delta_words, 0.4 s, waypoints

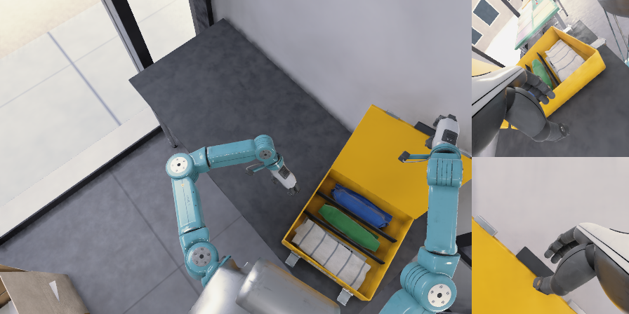R 533 860 426, 23 89 40, 44 -46 77, 38, tips 15 20 124, 21 73 125, 4 74 125. L 126 1175 370, 0 100 1, -80 0 60, 50, tips 15 -14 124, 21 -79 125, 4 -79 125. Base. Camera 1339, -4 92 39, 100 4 0

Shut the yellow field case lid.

R left 2 down 11 near 1 tipnear 1 tipleft 1 close 13t500503499i500496500m500498500 L right 0 close 1t500499500i500500500m500500500
